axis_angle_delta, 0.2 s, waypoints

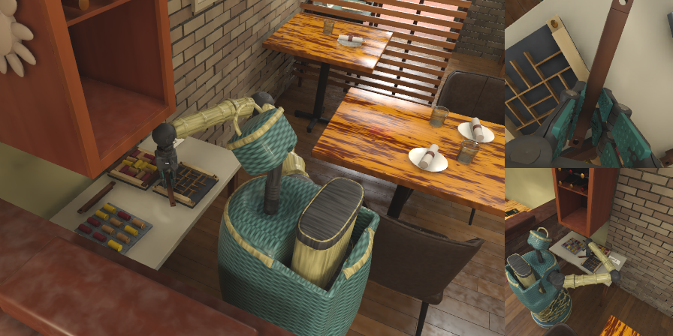R 587 -114 86, 1 0 -100, 63 77 1, 19. Base. Camera -338 755 1202, 40 -66 -64, -83 -55 5

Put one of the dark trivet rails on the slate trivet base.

position: -3.1 -3.7 -0.3; rotation: 0.00 0.04 -1.00 14.5; gripper: 1.1
base: 0.0 0.0 0.0
